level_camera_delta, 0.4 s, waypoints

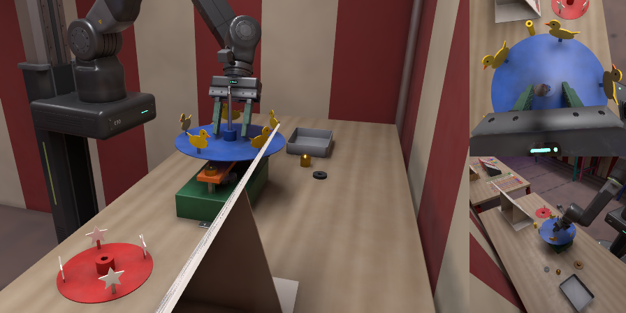R -12 278 841, -13 88 -45, -96 0 29, 56. Base. Camera 426, 0 38 93, 100 1 0

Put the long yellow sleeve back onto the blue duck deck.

R510440520500501500500 B500501500
